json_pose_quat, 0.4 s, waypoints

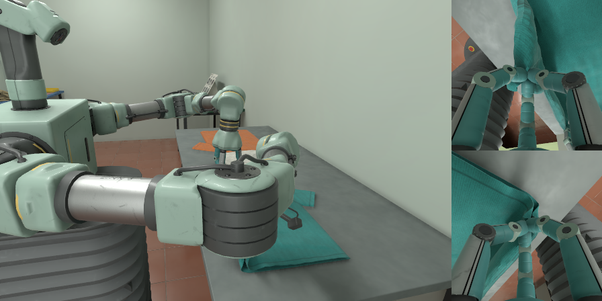R 474 -145 57, -24 0 -97, -97 0 24, 0, tips 0 -5 142, 7 2 143, -8 1 143. L 482 146 116, -8 0 -100, 100 -1 -8, 1, tips 0 10 143, 8 -3 142, -8 -3 142. Base. Camera 293 -645 473, 22 92 -32, 97 -23 2
{"right": {"position": [0.474, -0.145, 0.057], "rotation": [0.084, 0.702, -0.703, -0.084], "gripper": 0.000, "thumb": [0.000, -0.005, 0.142], "index": [0.007, 0.002, 0.143], "middle": [-0.008, 0.001, 0.143]}, "left": {"position": [0.482, 0.146, 0.116], "rotation": [0.029, -0.709, -0.704, 0.027], "gripper": 0.001, "thumb": [0.000, 0.010, 0.143], "index": [0.008, -0.003, 0.142], "middle": [-0.008, -0.003, 0.142]}, "base": [0.000, 0.000, 0.000]}

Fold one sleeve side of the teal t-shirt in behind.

{"right": {"position": [0.466, -0.145, 0.059], "rotation": [0.065, 0.704, -0.704, -0.067], "gripper": 0.017, "thumb": [0.000, 0.010, 0.132], "index": [-0.018, -0.010, 0.124], "middle": [0.017, -0.010, 0.124]}, "left": {"position": [0.467, 0.146, 0.122], "rotation": [0.020, -0.709, -0.705, 0.019], "gripper": 0.011, "thumb": [0.000, -0.007, 0.133], "index": [-0.015, 0.009, 0.125], "middle": [0.015, 0.008, 0.125]}, "base": [0.000, 0.000, -0.001]}
